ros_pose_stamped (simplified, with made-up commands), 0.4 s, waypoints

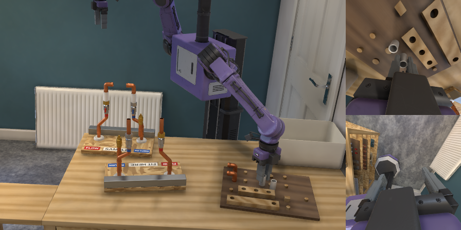R 421 -409 423, 0 0 -100, 0 -100 0, 94. L 167 684 60, 0 0 -100, 100 5 0, 20. Base. Camera 1100 1671 878, -44 -80 -41, -89 46 4
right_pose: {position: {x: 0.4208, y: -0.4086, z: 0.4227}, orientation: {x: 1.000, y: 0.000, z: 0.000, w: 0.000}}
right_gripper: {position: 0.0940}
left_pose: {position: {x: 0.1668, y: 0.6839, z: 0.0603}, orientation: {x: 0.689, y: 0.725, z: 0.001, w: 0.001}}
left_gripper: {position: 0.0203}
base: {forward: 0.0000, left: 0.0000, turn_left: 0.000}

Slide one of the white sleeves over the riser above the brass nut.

right_pose: {position: {x: 0.4207, y: -0.4092, z: 0.4225}, orientation: {x: 1.000, y: 0.000, z: 0.000, w: 0.000}}
left_pose: {position: {x: 0.2413, y: 0.6376, z: 0.1987}, orientation: {x: 0.748, y: 0.663, z: -0.002, w: -0.001}}
left_gripper: {position: 0.0002}
base: {forward: 0.0000, left: -0.0001, turn_left: 0.000}
